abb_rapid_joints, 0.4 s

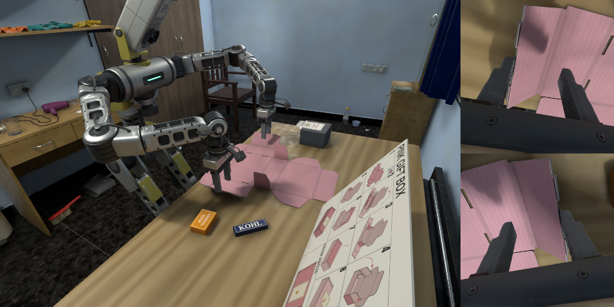R joints 73 39 -76 85 78 -90 46, 503 -192 61, 0 6 -100, -3 -100 -6, 52. L joints 98 37 -115 83 102 -69 41, 509 205 61, 0 -6 -100, -1 -100 6, 52. Torso joints 358. Base. Camera 835 -734 528, -42 76 -49, 89 45 -6
T_ROB_R: MoveAbsJ [72.5,38.5,-75.7,85.1,78.5,-89.5,46.1], vmax, fine, tool0;
T_ROB_R: g_MoveTo 51.9;
T_ROB_L: MoveAbsJ [98.4,37.2,-115.4,83.0,102.3,-68.6,41.2], vmax, fine, tool0;
T_ROB_L: g_MoveTo 51.6;
Set_torso [358.4];
Set_base [0.0,0.0,0.0];

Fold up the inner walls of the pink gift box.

T_ROB_R: MoveAbsJ [69.1,37.7,-70.0,85.1,84.9,-83.6,44.8], vmax, fine, tool0;
T_ROB_R: g_MoveTo 24.3;
T_ROB_L: MoveAbsJ [94.2,38.7,-108.6,83.0,109.3,-64.2,37.4], vmax, fine, tool0;
T_ROB_L: g_MoveTo 24.4;
Set_torso [357.1];
